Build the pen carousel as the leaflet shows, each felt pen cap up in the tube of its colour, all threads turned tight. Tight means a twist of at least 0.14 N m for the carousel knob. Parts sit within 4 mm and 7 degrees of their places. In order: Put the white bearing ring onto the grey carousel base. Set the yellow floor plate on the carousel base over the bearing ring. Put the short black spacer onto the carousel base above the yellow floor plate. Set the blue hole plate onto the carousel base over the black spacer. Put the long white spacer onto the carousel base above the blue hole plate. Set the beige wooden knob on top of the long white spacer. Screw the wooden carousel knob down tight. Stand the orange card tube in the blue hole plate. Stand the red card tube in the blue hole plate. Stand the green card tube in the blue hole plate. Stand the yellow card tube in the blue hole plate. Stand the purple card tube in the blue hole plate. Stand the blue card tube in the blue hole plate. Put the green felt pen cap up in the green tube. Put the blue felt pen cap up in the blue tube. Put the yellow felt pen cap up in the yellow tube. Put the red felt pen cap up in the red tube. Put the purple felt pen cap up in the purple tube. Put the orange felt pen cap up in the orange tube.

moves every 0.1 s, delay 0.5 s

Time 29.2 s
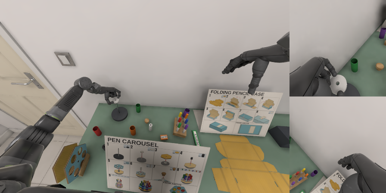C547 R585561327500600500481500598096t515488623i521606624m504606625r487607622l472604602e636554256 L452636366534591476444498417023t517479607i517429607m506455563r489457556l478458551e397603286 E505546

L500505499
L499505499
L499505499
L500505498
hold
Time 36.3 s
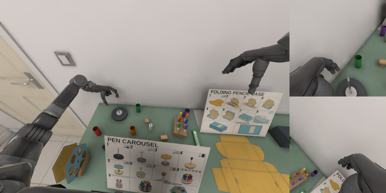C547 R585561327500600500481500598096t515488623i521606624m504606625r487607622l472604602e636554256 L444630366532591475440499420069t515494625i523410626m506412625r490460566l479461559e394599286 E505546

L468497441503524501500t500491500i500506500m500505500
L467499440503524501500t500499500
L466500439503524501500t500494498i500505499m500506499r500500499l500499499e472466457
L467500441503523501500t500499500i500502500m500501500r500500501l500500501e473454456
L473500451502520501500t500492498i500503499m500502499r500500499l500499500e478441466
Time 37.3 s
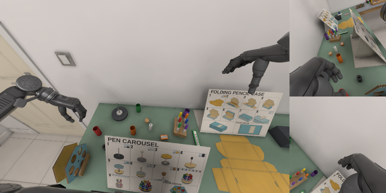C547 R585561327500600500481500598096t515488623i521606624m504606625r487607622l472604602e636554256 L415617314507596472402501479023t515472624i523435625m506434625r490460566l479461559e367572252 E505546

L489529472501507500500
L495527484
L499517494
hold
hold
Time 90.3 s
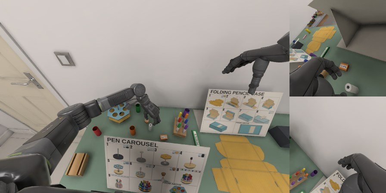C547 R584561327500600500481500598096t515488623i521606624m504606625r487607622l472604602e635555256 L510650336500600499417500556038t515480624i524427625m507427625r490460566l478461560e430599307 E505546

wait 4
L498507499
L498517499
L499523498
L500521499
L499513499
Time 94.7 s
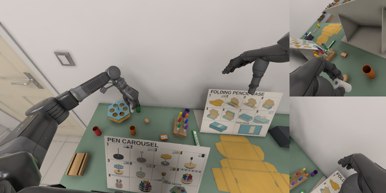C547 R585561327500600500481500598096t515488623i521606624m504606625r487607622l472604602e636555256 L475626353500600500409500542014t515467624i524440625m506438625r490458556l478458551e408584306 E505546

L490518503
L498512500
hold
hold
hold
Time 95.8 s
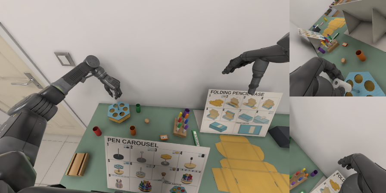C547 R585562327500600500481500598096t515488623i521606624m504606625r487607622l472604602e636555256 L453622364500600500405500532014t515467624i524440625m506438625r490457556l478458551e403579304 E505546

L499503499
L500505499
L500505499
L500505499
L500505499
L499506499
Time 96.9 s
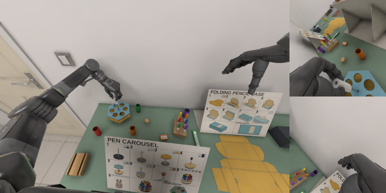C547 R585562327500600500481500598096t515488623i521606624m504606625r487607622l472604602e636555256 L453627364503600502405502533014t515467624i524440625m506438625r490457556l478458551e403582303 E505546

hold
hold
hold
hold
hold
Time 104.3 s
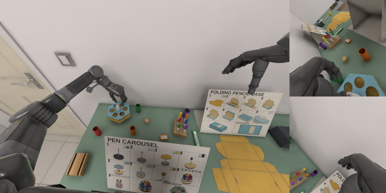C547 R585562327500600500481500598096t515488623i521606624m504606625r487607622l472604602e636555256 L464631360502600502401501515031t515476625i524431625m507430625r490460566l478460559e402587300 E505546

L547536485500479500500e524521502
L535546489500484500500e522523498
L520550492500490500500
L508546496500494500500
L502538498
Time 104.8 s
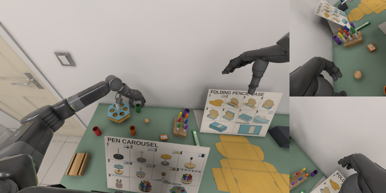C547 R585562327500600500481500598096t515488623i521606624m504606625r487607622l472604602e635555256 L494637352500600500404500472031t515476625i524431625m507430625r490460566l478460559e408593301 E505546

L499524499
L498511500
hold
hold
hold
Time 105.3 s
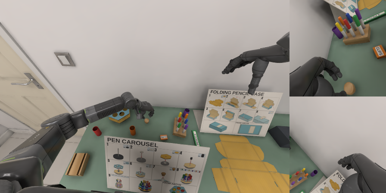C547 R584562327500600500481500598096t515488623i521606624m504606625r487607622l472604602e635555256 L504659349500600500410500456031t515476625i524431625m507430625r490460566l478460559e416604299 E505546

Lt500505500i500494500m499495500
Lt500508500i500492500m499493500
hold
Lm500497500
Lt500501500
hold
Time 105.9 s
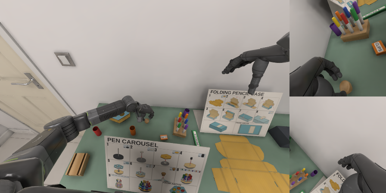C547 R585562327500600500481500598096t515488623i521606624m504606625r487607622l472604602e635555256 L504662349500600500410500456034t515477625i524429625m507429625r490460566l478460559e417605298 E505546

L499503499
L499510499
L499516499
L499516499
L499513499
hold
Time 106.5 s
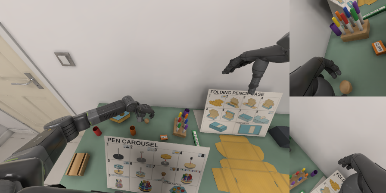C547 R585562327500600500481500598096t515488623i521606624m504606625r487607622l472604602e635555256 L504662350500600500410500456047t515484625i524423625m506423625r490460566l478460559e417605298 E505546

hold
hold
Lt500497500i500503500m500503500
Lt500491500i500508500m500508500
Lt500488500i500512500m500512500
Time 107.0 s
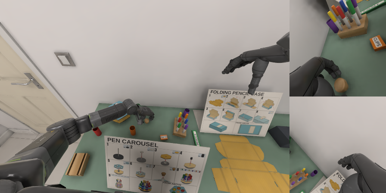C547 R585562327500600500481500598096t515488623i521606624m504606625r487607622l472604602e635555256 L504669349500600500410500456047t515484625i524423625m506423625r490460566l478460559e418607297 E505546

Lt500488500i500512500m500512500
Lt500492500i500508500
Lt501495498i500500499m500500498r500500499
Lt501489496i499501498m500502497r500500497l501500498
Lt501485495i499504498m500504497
Lt501488497m500506498r500500497l501500497
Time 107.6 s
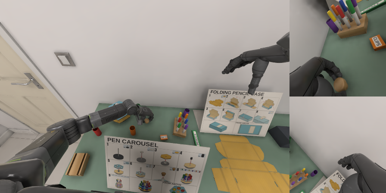C547 R585562327500600500481500598096t515488623i521606624m504606625r487607622l472604602e635555256 L504669349500600500410500456027t515475625i524433626m506433626r490460566l478460559e418607297 E505546

Lt501488497i499508498m500508498r500500497
L500497499r500500497l500500498
L500488499r500500497l500500498
L498476499500499500500r500500497l500499498
L491464502500493500500
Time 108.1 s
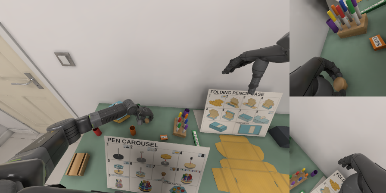C547 R584562327500600500481500598096t515488623i521606624m504606625r487607622l472604602e635555256 L504669349500600500410500456026t515473624i524432625m506432625r490460563l479460557e418607297 E505546

L483459504500486500500r500499498l500499498
L472459507500476500500
L464462509500469500500
L460465511500466500500r499499499l500499498
L460467511500465500500
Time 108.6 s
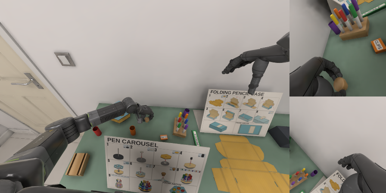C547 R584562327500600500481500598096t515488623i521606624m504606625r487607622l472604602e635555256 L503661349500600500412500453026t515473624i524433625m506432625r490460559l479460554e416605298 E505546

L460468511500464500500e485492496
L460469511500464500500r500498499
L459468512500464500500
L459468511499465500500
L459469511500465500500
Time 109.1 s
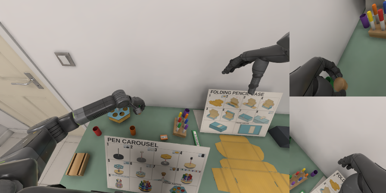C547 R585562327500600500481500598096t515488623i521606624m504606625r487607622l472604602e636555256 L487643354500600500445500417026t515473624i524433625m506432625r490459557l478458551e406601294 E505546

L460473511500465500500
L462480511499466500500
L466490510499469501500
L477505506499480501500e502499502
L488517502500490501500
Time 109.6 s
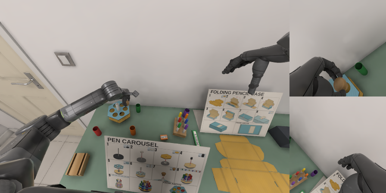C547 R585561327500600500481500598096t515488623i521606624m504606625r487607622l472604602e636555256 L467628360500600500502500400026t515473624i524433625m506432625r490457556l478458550e401597294 E505546

L496515500
L499507499
hold
hold
hold
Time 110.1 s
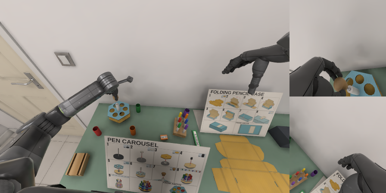C547 R585562327500600500481500598096t515488623i521606624m504606625r487607622l472604602e636555256 L453626364500600500543500410026t515473624i524433625m506432625r490457556l478458550e402597295 E505546

L499500499
L499502498
L499505498
L499506498
L499505499
L499505499
L499505499
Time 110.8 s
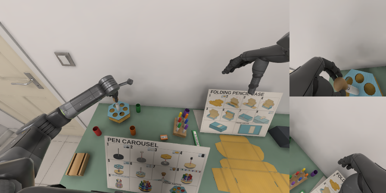C547 R585562327500600500481500598096t515488623i521606624m504606625r487607622l472604602e636555256 L453628364500600500544500410026t515473624i524433625m506432625r490457556l478458550e402598295 E505546

L500505499
L500505499
L500505499
L499505499
hold
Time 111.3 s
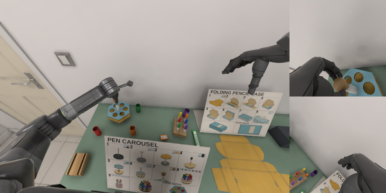C547 R585562327500600500481500598096t515488623i521606624m504606625r487607622l472604602e636555256 L453631364500600500544500410026t515473624i524433625m506432625r490457556l478458550e402599294 E505546

L499499499
hold
L499499499
hold
hold
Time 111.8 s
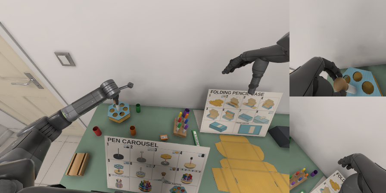C547 R585562327500600500481500598096t515488623i521606624m504606625r487607622l472604602e636555256 L453633364500600500544500410026t515474624i524433625m506433625r490457556l478458550e402600293 E505546

hold
L499499499500505500500t500484496m500508497
L499500499500512500500t501482495i499509498m500509497
L499500499500522500500
L499501499500531500500t501481495
L499501499500541499500
L499502498500548499500
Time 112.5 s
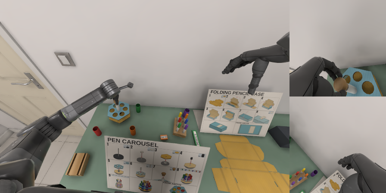C547 R585562327500600500481500598096t515488623i521606624m504606625r487607622l472604602e636555256 L453633364500600500543500410026t515474624i524433625m506433625r490457556l478458550e402599293 E505546

L499502499500551499500e475479488
L499502499500550500500
L499502499500548500500e491481502
L499502499500548500500
L499502499500547500500
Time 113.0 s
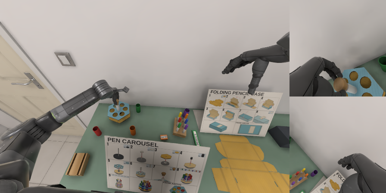C547 R585562327500600500481500598096t515488623i521606624m504606625r487607622l472604602e636555256 L453633364499600500496500400025t515473624i524433625m507433625r490457556l478458550e391594287 E505546

L499502500500550500500
L499502500499552500500
L499502500499553500500
L499502500499552500500
L499501499500545500500
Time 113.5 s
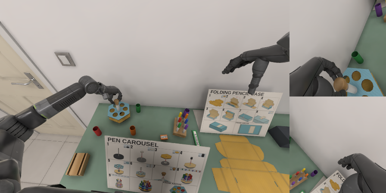C547 R585562327500600500481500598096t515488623i521606624m504606625r487607622l472604602e636555256 L453633364499600501424500436025t516473624i524433625m507433625r490457556l478458550e388587288 E505546

L500501499500537500500
L499501499499522500500
L499501499499510501500
hold
hold
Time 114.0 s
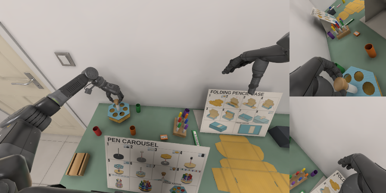C547 R585562327500600500481500598096t515488623i521606624m504606625r487607622l472604602e636555256 L453633364500600501401500515025t516473624i525433625m507433625r490457556l478458550e402586302 E505546

L499500499500496500500t500486496i498508498m499508497
L499498499500491500500t500494499i499503499m500503499
L500498498500482500500t500501500i500499500m500499500
L500498499499474500500i500499500
L500498499499462500500t500501500i500498500m500498500e470503476
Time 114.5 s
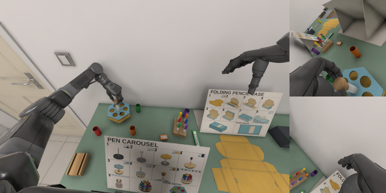C547 R585562327500600500481500598096t515488623i521606624m504606625r487607622l472604602e636555256 L453633364501600501409500541025t516473624i525433625m507433625r490457556l478458550e407585305 E505546

L499498499499453500500t501501500i500498500m500498500
L499498498500449500500t501504500i500496500m500496500r500501501l500500501
L500498498501450500500t500504500m500496500r500503503l500502503
L501498498500451500500t499503500r500502506l501503504
L501499499500452499500i499499500r500501506l500501504e488504484
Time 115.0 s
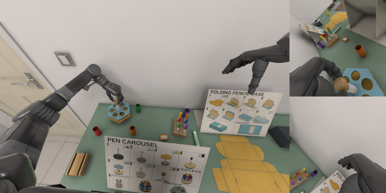C547 R585562327500600500481500598096t515488623i521606624m504606625r487607622l472604602e636555256 L453633364500600500401500514029t515475624i524431625m506431625r490457556l478458550e399587299 E505546

L500499499500452499500r500500503l501500503
L500499499500451499500r500500502
L500498500500449500500r500500502l500500502
L500499500500446500500r500500502l500500502
L500499500501442500500r500500502
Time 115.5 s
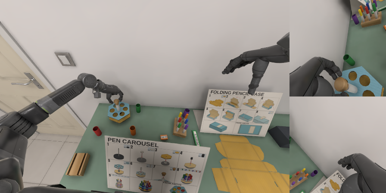C547 R585562327500600500481500598096t515488623i521606624m504606625r487607622l472604602e636555256 L453632364499600500423499436038t516479624i524427625m507427625r490460561l478461554e388587287 E505546

L500500500500438500500r500500502l500500502
L500499500500439501500
L500499500499445501500e547513526
L500499499499454501500l501501501
L499500499499466501500
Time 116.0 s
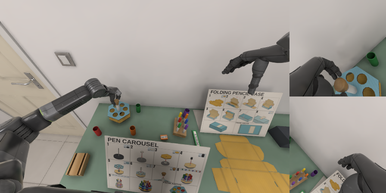C547 R585562327500600500481500598096t515488623i521606624m504606625r487607622l472604602e636555256 L453632364501600500498500400038t515480624i523427625m506426625r490460565l478460558e394594289 E505546

L499499498499482501500
hold
hold
hold
L499500499500504500500t500498500i500501500m500502500
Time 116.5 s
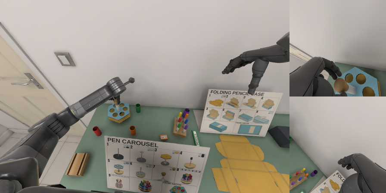C547 R585562327500600500481500598096t515488623i521606624m504606625r487607622l472604602e635555256 L453632364501600500577500436038t515480624i523427625m506426625r490460566l479461560e413601299 E505546

L499500499500509500500t500493500i500507500m500507500
L499501499500517500500t500488500i500511500m500512500
L499501499500526500500t500489500i500512500m500511500
L499501499500538499500t500497499i500500499m500500499r500500499l500500499
L499502499500548499500t501488496i499501498m500503497r500500497l500500498e457486479
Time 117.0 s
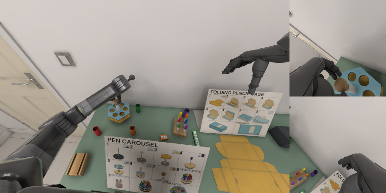C547 R585562327500600500481500598096t515488623i521606624m504606625r487607622l472604602e636555256 L453632364500600500583500444038t515480624i523427625m506426625r490460566l479461560e414601300 E505546

L499502499500556500500t501480493i498505497m499507496l501500497
L499501499500560500500t501481494i499507498r500500497
L499500499500559499500t501481494i499509498m500509497r500500497l501499497
L499500500500555499500r500500497e473475487
L499500500501551499500t500482495m500510497r500500497l500500498
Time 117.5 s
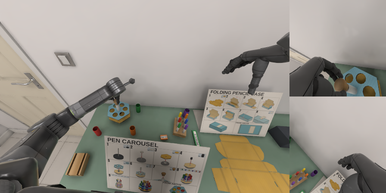C547 R585562327500600500481500598096t515488623i521606624m504606625r487607622l472604602e635555256 L453632364500600500552500415027t516475625i524433625m506433626r490460566l479461559e402598294 E505546

L499500500501549499500r500500497l500500498
L499500500500548499500
L499500500500548500500m500509497r500499497l500499498
L499500500500549500500
L499500500500550500500
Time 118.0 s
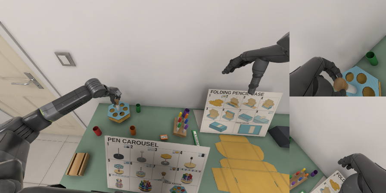C547 R585561327500600500481500598096t515488623i521606624m504606625r487607622l472604602e636555256 L454633364499600499461499408025t516473624i523433625m506433625r490460561l479460555e387587287 E505546

L500500500500552500500r499499499l500499499
L500500500500552500500
L500500500499546500500
L500500500499535500500t499481494r500498499l500499499
L500500499500520500500
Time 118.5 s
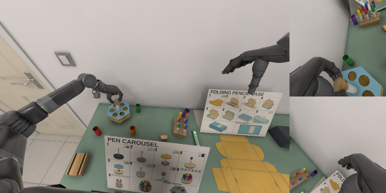C547 R585561327500600500481500598096t515488623i521606624m504606625r487607622l472604602e636555256 L453633364500600500406500466025t516473624i524433625m506433625r490459557l479460552e392586293 E505546

hold
hold
L500499499500496500500t499483495i499508498m500508497
L500499499500491500500t500492498i500503499m500504499
L500499499500482500500t501500500i500499500m500499500
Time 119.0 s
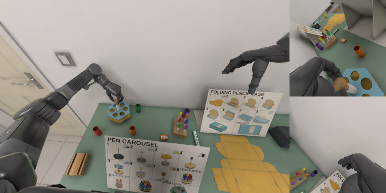C547 R585562327500600500481500598096t515488623i521606624m504606625r487607622l472604602e636555256 L453633364501600500407501538025t516473624i524433625m506433625r490457556l478458551e407584305 E505546

L500499499500474500500t501501500e478502485
L500499499499462500500t501501500i500498500m500498500
L499499499499453500500t501501500i500498500m500498500
L499498499500449500500t501503500i500496500m500496500
L499498499501450500500t500503500
